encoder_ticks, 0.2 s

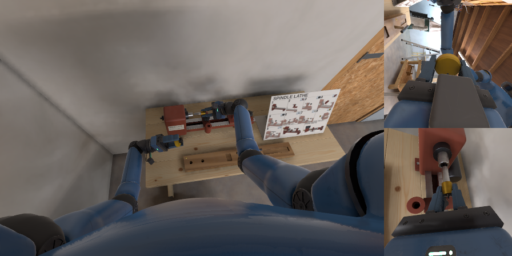R joints 12 22 62 52 -75 55, 632 -159 944, 35 71 -61, 87 0 50, 23. L joints 1 8 62 102 -99 -19, 435 6 1028, -7 -96 25, 2 25 97, 57. Torso joints 808. Base. Camera 97 -10 1718, 50 -7 -86, -14 -99 0
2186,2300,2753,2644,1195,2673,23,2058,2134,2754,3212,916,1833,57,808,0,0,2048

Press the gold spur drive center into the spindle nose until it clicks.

2182,2299,2754,2645,1198,2675,0,2058,2133,2755,3212,916,1833,47,808,0,0,2048
